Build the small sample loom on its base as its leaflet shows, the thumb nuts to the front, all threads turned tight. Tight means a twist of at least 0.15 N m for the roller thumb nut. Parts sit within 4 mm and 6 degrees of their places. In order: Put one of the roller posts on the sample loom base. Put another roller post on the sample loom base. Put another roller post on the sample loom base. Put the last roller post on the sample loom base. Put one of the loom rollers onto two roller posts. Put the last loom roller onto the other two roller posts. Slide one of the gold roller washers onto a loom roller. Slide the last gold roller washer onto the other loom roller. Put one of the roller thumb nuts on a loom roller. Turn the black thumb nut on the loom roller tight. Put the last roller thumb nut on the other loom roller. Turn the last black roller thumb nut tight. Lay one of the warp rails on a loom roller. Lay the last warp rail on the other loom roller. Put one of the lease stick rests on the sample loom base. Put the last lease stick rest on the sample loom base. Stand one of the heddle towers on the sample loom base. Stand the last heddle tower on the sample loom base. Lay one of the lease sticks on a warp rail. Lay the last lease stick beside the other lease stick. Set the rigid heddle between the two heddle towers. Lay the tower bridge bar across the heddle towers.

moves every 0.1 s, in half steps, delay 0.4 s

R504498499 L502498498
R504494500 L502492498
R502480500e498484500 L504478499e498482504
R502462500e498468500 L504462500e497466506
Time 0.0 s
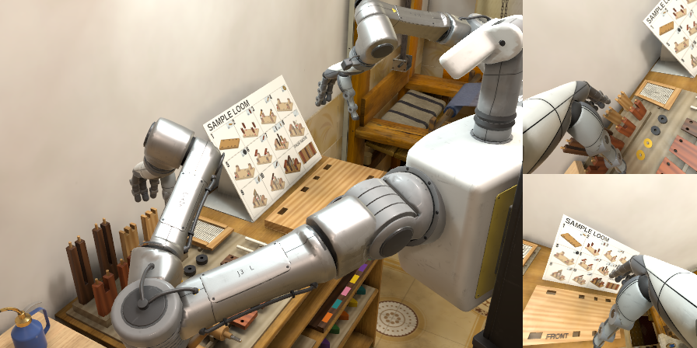C531 R543652583500600500443500582104t509490633i525612635m507613635r489613631e634616603 L442673505500600500557500418104t509510633i525388635m506387635r489387631e456656401

R504450499e498456500 L504448500e497456506
R504448499e498456500 L502448498e497454506
R504456499e498460500 L502454498e500460504
R502462498e500464502 L502462498e500462502
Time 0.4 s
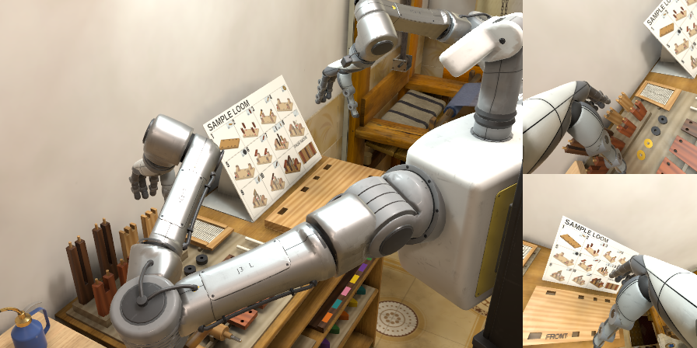C531 R543648583500600500443500582104t509490633i525612635m507613635r489613631e634612602 L442669505500600500557500418104t509510633i525388635m506387635r489387631e456652402

R502472498e500468502 L502470500e502468502
hold
R504496500 L504496499
hold
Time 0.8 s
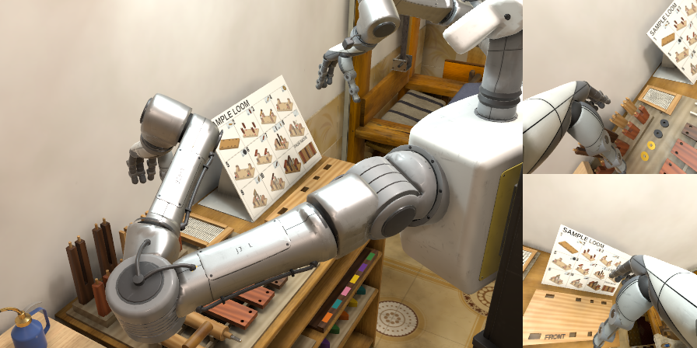C531 R543639583500600500443500582104t509490633i525612635m507613635r489613631e634603602 L442659505500600500557500418104t509510633i525388635m506387635r489387631e456643402

hold
hold
B500499500
B499492500
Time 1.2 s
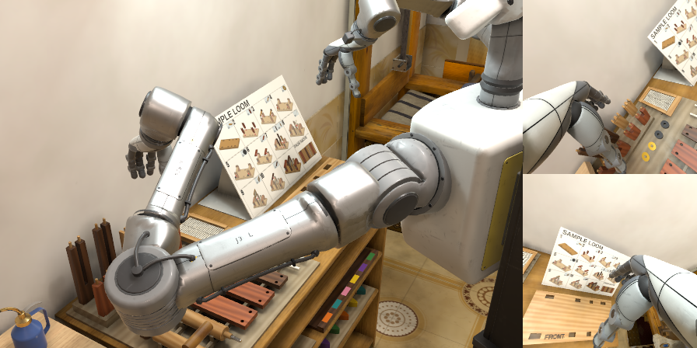C531 R543637583500600500443500582104t509490633i525612635m507613635r489613631e634601603 L442658505500600500557500418104t509510633i525388635m506387635r489387631e456641401

B498480501
B497467501
B495455501
B494445501
B494439501
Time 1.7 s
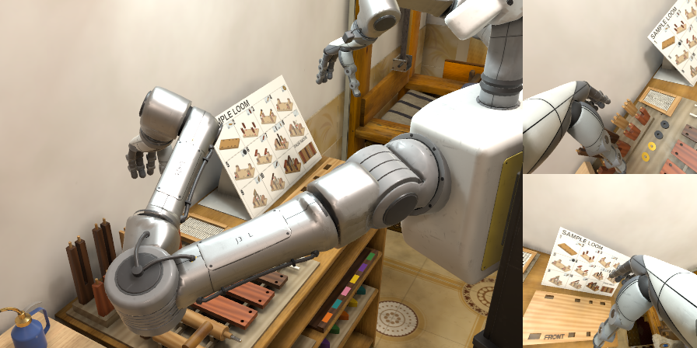C531 R544637584501600500443500582104t509490633i525612635m507613635r489613631e638601604 L443658506501600500557500418104t509510633i525388635m506387635r489387631e459641403

B494437501
B493437502
B494440502
B495447501
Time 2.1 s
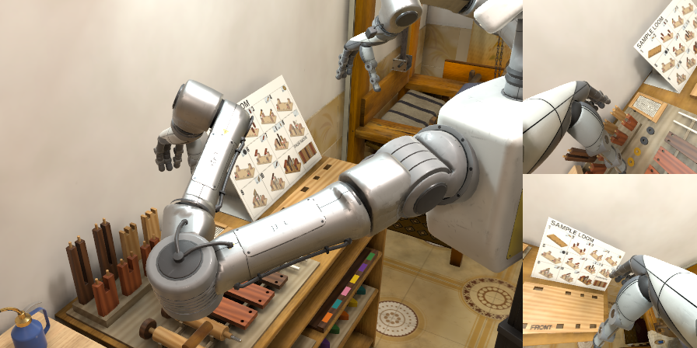C531 R560637592500600500443500582104t509490633i525612635m507613635r489613631e652601612 L459658514500600500557500418104t509510633i525388635m506387635r489387631e473640410

B495456501
L498500498 B496467501
B498480500
hold
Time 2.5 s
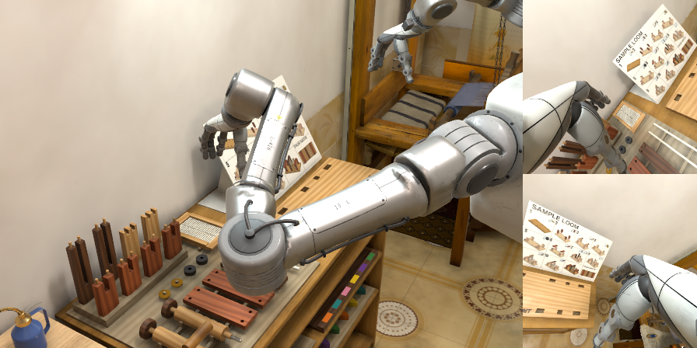C531 R585637606500600500442500582104t509490633i525612635m507613635r489613631e677601628 L484658527500600500558500418104t509510633i525388635m506387635r489387631e501641425

hold
hold
hold
hold
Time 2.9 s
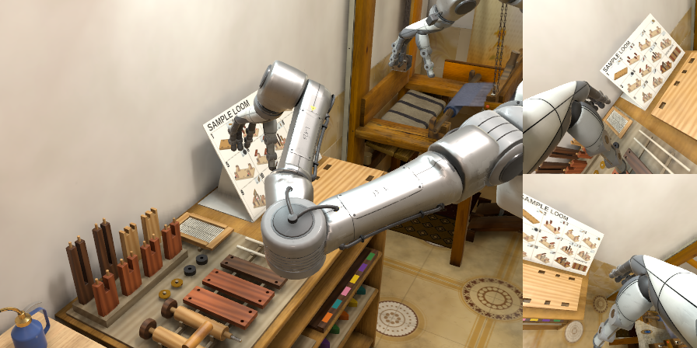C531 R596637613500600500442500582104t509490633i525612635m507613635r489613631e686601632 L495657534500600500558500418104t509510633i525388635m506387635r489387631e510641430

hold
hold
hold
hold
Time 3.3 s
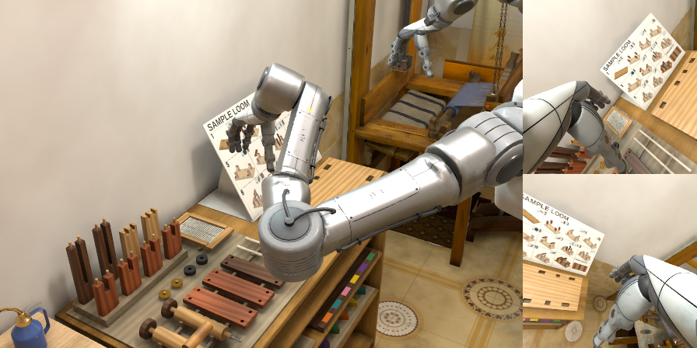C531 R595637612500600500442500581104t509490633i525612635m507613635r489613631e686601632 L494658533500600500558500418104t509510633i525388635m506387635r489387631e509641429

R504500499
R505502493494500501500
R504506484488500502500e504504500
R505510474481500506500e510508501
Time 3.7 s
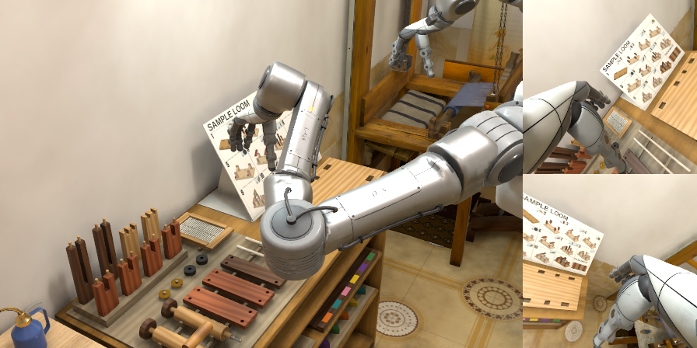C531 R595637612500600500442500582104t509490633i525612635m507613635r489613631e686601632 L494658533500600500558500418104t509510633i525388635m506387635r489387631e509641429

R505512462473500507500e512510501
R506512452465502508500e516512502
R505510444457506509500e520512502
R506506436448508512500e528520503
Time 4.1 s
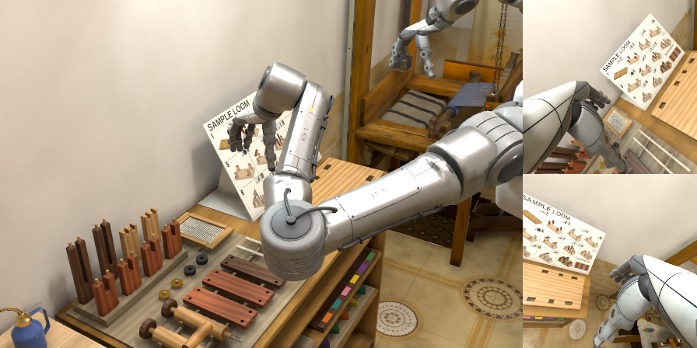C531 R595638610499600494442504581104t509490633i525612635m507613635r489613631e687602632 L494658533500600500558500418104t509510633i525388635m506387635r489387631e509641429

R507496430440512511500e530522504
R507484424430516511500e534524502
R505470424422522510500e538522501
R501454430414528509500e538522499
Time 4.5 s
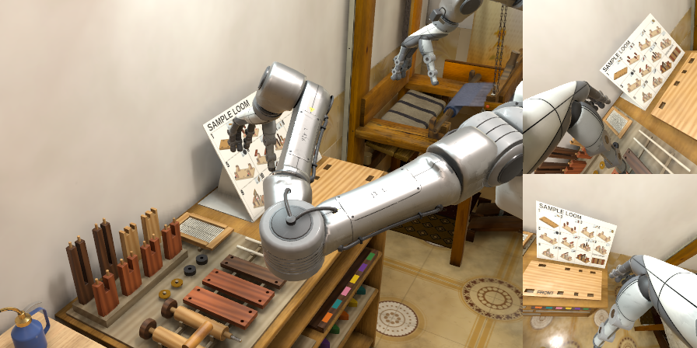C531 R595641600494596472443520580104t509490633i525612635m507613635r489613631e690603633 L494658533500600500558500418104t509510633i525388635m506387635r489387631e509641429

R497434441408534507500e542526499
R491418461401540504500e543528497
R485406488393546501500e549530496
R479400520388552496500e551528494
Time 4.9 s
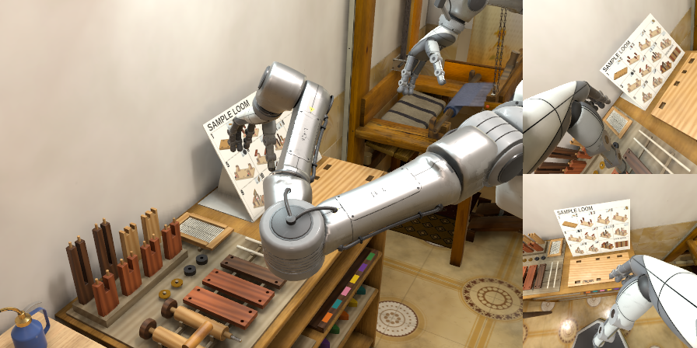C531 R595637582481571433449552569104t509490633i525612635m506613635r489613631e696607633 L494658533500600500558500418104t509510633i525388635m506387635r489387631e509641429

R475400557384558492500e551526492
R472410595379564487500e550530490
R473432634375568482500e550530488
R481464667373570480500e552526486
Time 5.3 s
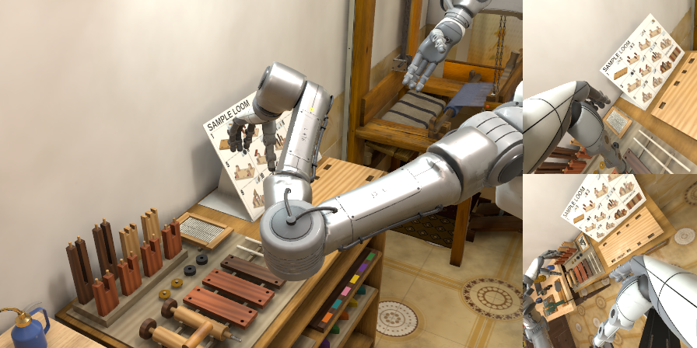C531 R591615573452505412465590524104t509490633i525612635m506613635r489613631e708611632 L494658533500600500558500418104t509510633i525388635m506387635r489387631e509641429

R494502693372572478500e552524484 Le498500504
R508538709372576476500e548522486
R526574713372578476500e542524487
R545604705378580477500
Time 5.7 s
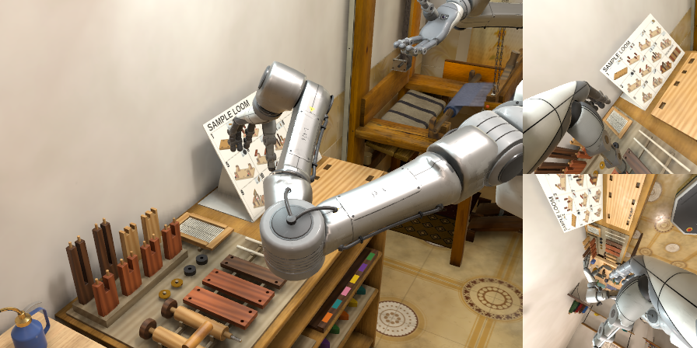C531 R583597598418455465471586457104t509490633i525612635m506613635r489613631e718615630 L494658533500600500558500418104t509510633i525388635m506387635r489387631e509641429

R562632685382582475500
R569640660392580475500e506532497
R565628625408572475500e490540503
R549608589423560474500e469546510
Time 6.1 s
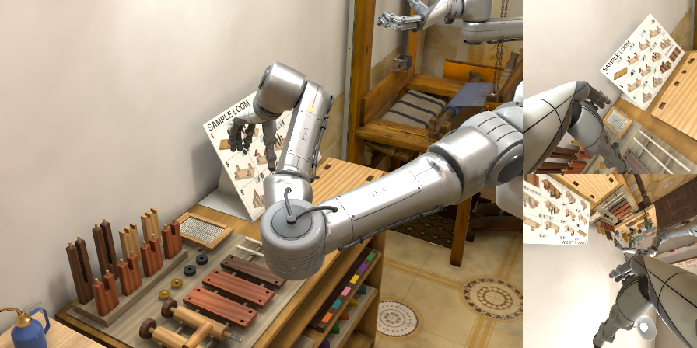C531 R585607645415478548447532421104t509490633i525612635m506613635r489613631e728619626 L494658533500600500558500418104t509510633i525388635m506387635r489387631e509640429

R534584555435548474500e454556512
R523576525441536473500e444558513
R520570498443524473500e442556511
R519566476445512473500e447550507
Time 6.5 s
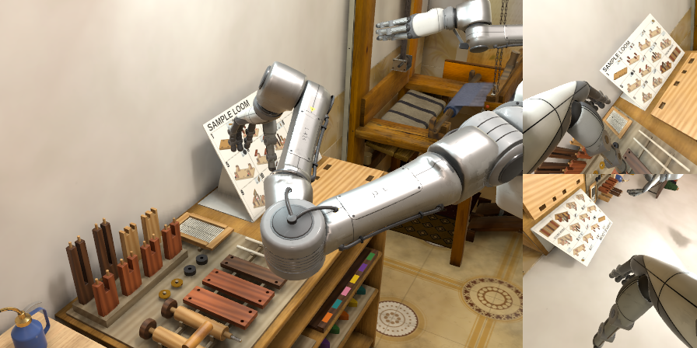C531 R600637678453540579413495451104t509490633i525612635m506613635r489613631e727626626 L494658533500600500558500418104t509510633i525388635m506387635r489387631e509640429

R517560458447504475500e449550504
R517550446448496477500e451544502
R516540439450490480500e454540500
R519530442456486482500e458532501
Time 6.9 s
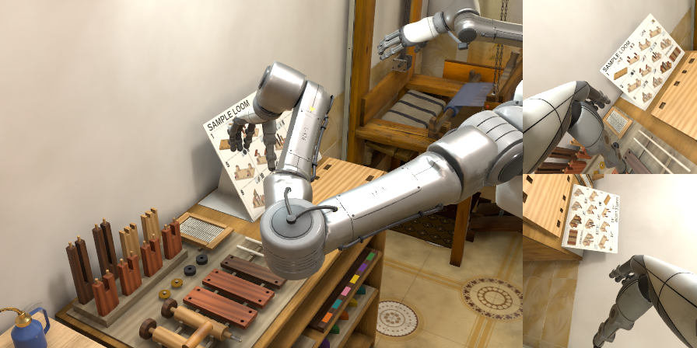C531 R606655681481578560404497474104t509490633i525612635m506613635r489613631e717637628 L494658533500600500558500418104t509510633i525388635m506387635r489387631e509640429

R521522446462484485500e466530498
R524514455469482488500e470526498
R525508463475482491500e474520499
R524504471479484491500e478516497
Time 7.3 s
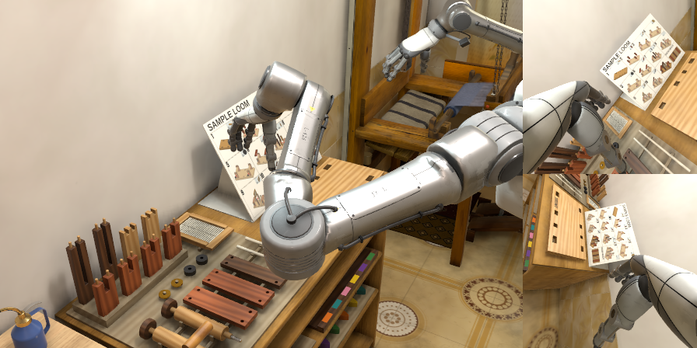C531 R609666669492596528405501470104t509490633i525612635m506613635r489613631e709646628 L494658533500600500558500418104t509510633i525388635m506387635r489387631e509640429

R519500478485488494500e482512498
R514500484488492497500e486508500
hold
R504498497496498500500
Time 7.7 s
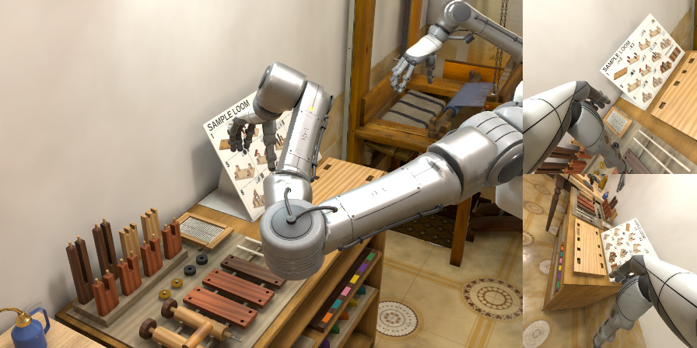C531 R614670659498600507409501458104t509490633i525612635m506613635r489613631e706650627 L494658533500600500558500418104t509510633i525388635m506387635r489387631e509640429

hold
hold
hold
hold
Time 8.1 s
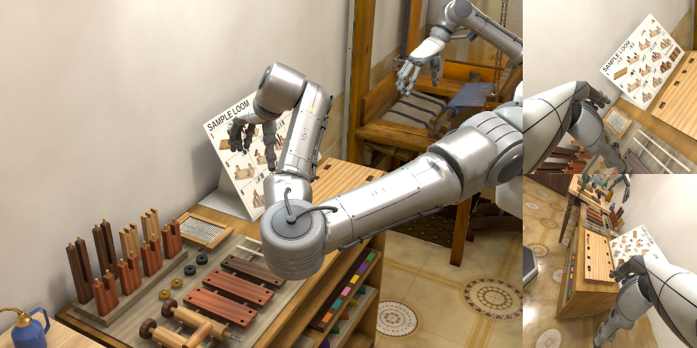C531 R617670656500600500412500453104t509490633i525612635m506613635r489613631e705652627 L494658533500600500558500418104t509510633i525388635m506387635r489387631e509640429

hold
R504498499
hold
hold
R502498498
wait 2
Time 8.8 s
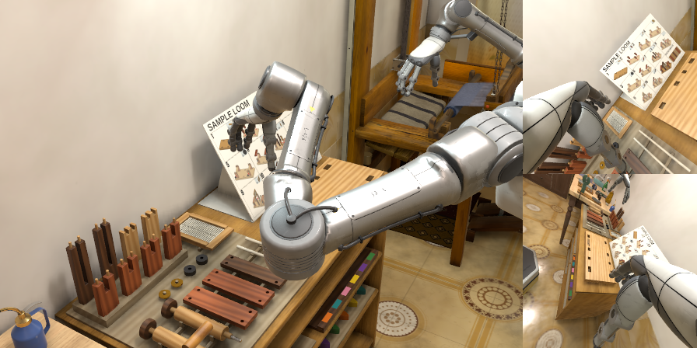C531 R617670656500600499412500453104t509490633i525612635m506613635r489613631e705651627 L494658533500600500558500418104t509510633i525388635m506387635r489387631e509640429

R502498498r500498500
Rr499479500
Ri501500500r499445485
Rr500436458
Rr501454444
Rr502483456
hold
Rr501500493
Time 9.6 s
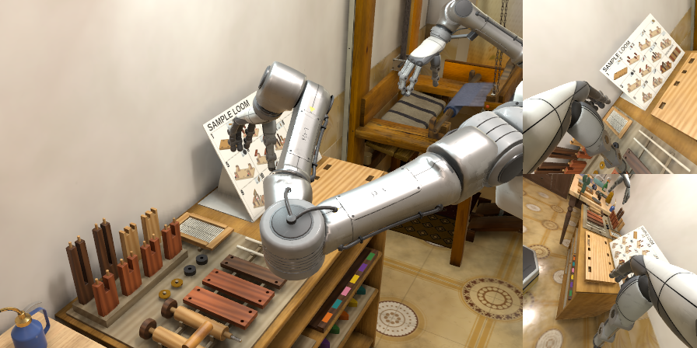C531 R617670656500600500412500453104t509490633i525612635m506613635r487574626e705651627 L494658533500600500558500418104t509510633i525388635m506387635r489387631e509640429

hold
Rr500500499 Lr500502500
Lr499521500
Li501500500r499555485
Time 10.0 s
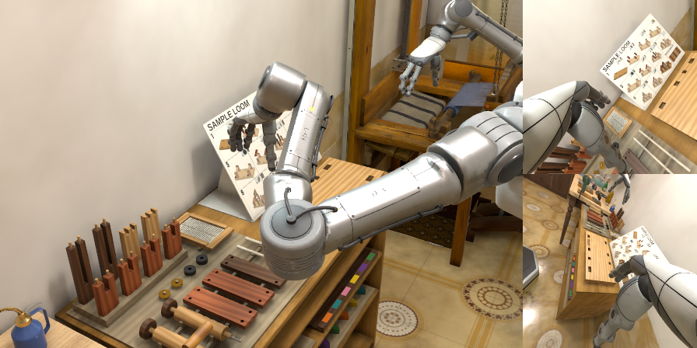C531 R617670656500600500412500453104t509490633i526612635m506613635r489543573e705651627 L494658533500600500558500418104t509510633i525388635m506387635r489387631e509640429

Lr500564458
Lr501546444
Lr502517456
hold
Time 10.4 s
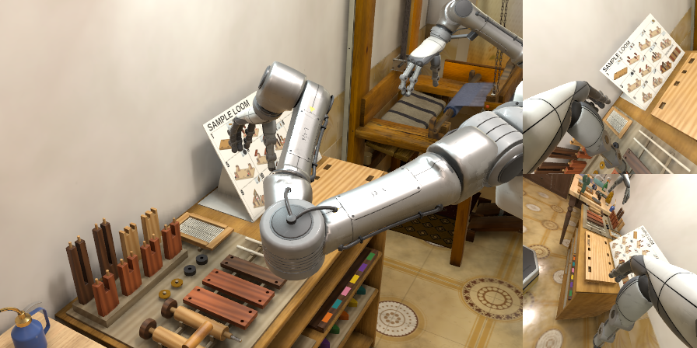C531 R617670656500600500412500453104t509490633i526612635m506613635r490543572e705651627 L494658533500600500558500418104t509510633i525388635m506387635r488411630e509640429

Lr501500494
L500500498t501496501i500502501m500502500r500500498
L482512498502496502500t501493501i500506501m500505500
L460526495502490502500t502490501i500509501m500509500
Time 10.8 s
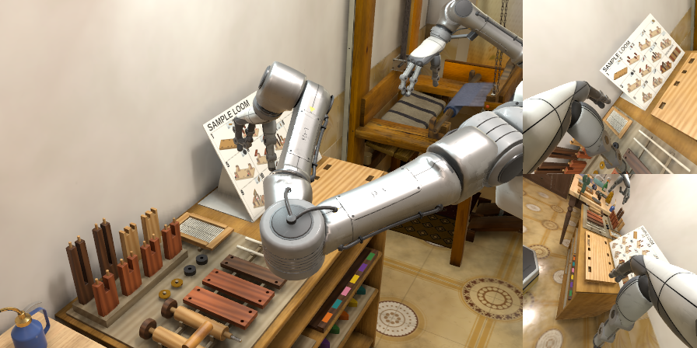C531 R617670656500600500412500453104t509490633i526612635m506613635r490543572e705651627 L494658533500600500558500418104t509510633i526388635m506387635r489457574e509640429

L440542495502486502500t502490500i500509500m500510500
L426550495503484504500t502491500i500503498m500511500
L420554492505482507500t502491500m500511500
L420554492505482507500t502490500i500502498m500511500
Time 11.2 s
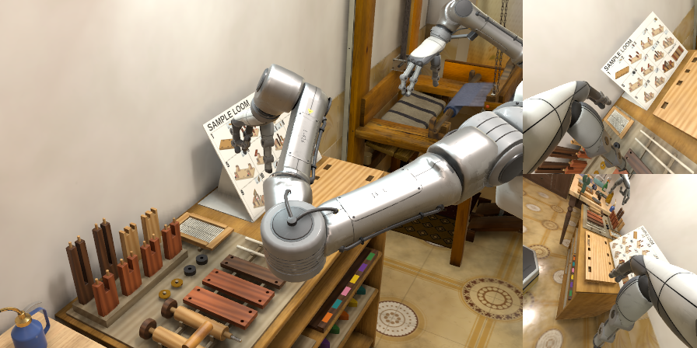C531 R617670656500600500412500453104t509490633i526612635m506613635r490543572e705651627 L490661533500600500560501420093t510503634i525396637m506392635r489457572e510642429

L420554492503482506500t502490500i500506500m500511500
L420556494503482506500t502490500i500509500m500511500
L420554494505482507500t502491500i500511500m500511500
L422554494505482507500t501491500i500511500m500511500
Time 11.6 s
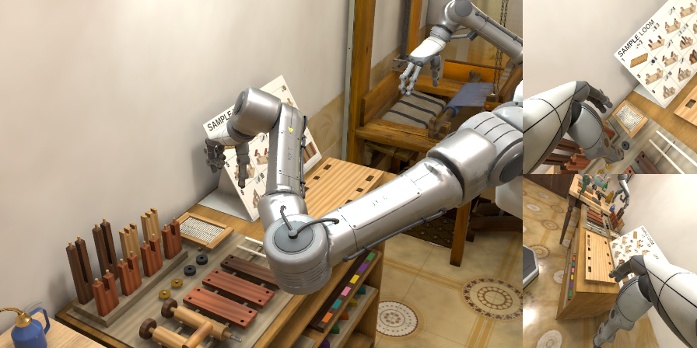C531 R617670656500600500412500453104t509490633i526612635m506613635r490543572e705651627 L473672532497600503570504428072t512492634i525400635m506406635r489457572e512649429

L422554494505482507500t501491500i500511500m500511500
L424552495503482506500t501491500i500511500m500505500
L436542494503484506500t501492500i500511500m500505500
L454530496503488504500t500497500m500504500
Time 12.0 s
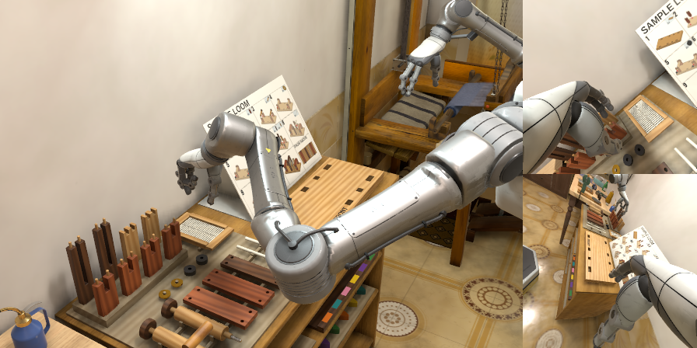C531 R617670656500600500412500453104t509490633i526612635m506613635r490543572e705651627 L456684531494600505578508438048t514480634i525413635m506420635r489457572e513657433

L476514497501494504500t500497500i500505500
Lt500498499m500502499r500500499
L502496500t501488497i499506499m500505498r500500497
Lt500501500i500501500m501500500r500500499
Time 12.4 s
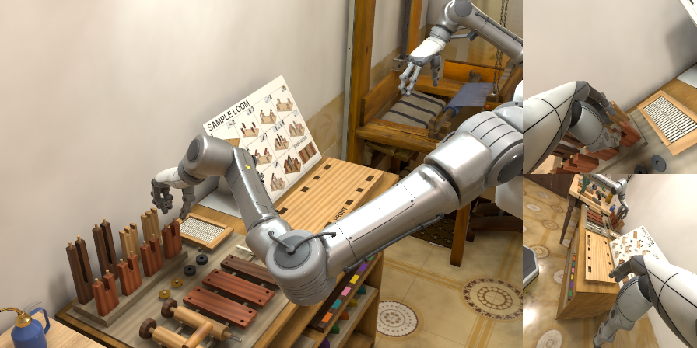C531 R617670656500600500412500453104t509490633i526612635m506613635r490543572e705651627 L443693530491599506584511446030t515471634i525424635m506426635r489457572e514661437

Lt500494499i500504499m500503499r500500499
Lt499505501i501499500m500498501r500500502
Lr500500501
L504494499t499504501
